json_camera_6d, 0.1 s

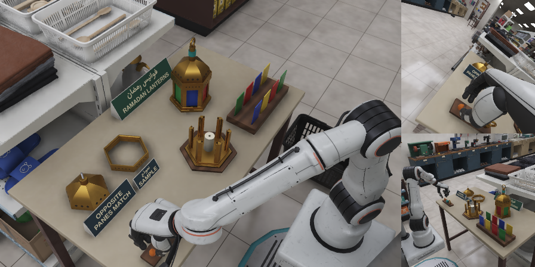R -133 310 1030, -5 66 75, -83 -44 33, 25, tips 21 43 177, 34 90 178, 9 90 178, -14 57 93, -31 55 84. Base. Camera 1059, 5 -66 -75
{"arm": {"position": [-0.133, 0.310, 1.030], "rotation": [-0.553, 0.608, -0.570, -0.832, -0.443, 0.334], "gripper": 0.025, "thumb": [0.021, 0.043, 0.177], "index": [0.034, 0.090, 0.178], "middle": [0.009, 0.090, 0.178], "ring": [-0.014, 0.057, 0.093], "little": [-0.031, 0.055, 0.084]}, "base": [0.000, 0.000, 0.000]}

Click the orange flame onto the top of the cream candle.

{"arm": {"position": [-0.134, 0.312, 1.032], "rotation": [-0.553, 0.608, -0.570, -0.832, -0.444, 0.334], "gripper": 0.025, "thumb": [0.021, 0.043, 0.177], "index": [0.034, 0.089, 0.178], "middle": [0.009, 0.090, 0.178], "ring": [-0.014, 0.057, 0.094], "little": [-0.030, 0.055, 0.084]}, "base": [0.000, 0.000, 0.000]}
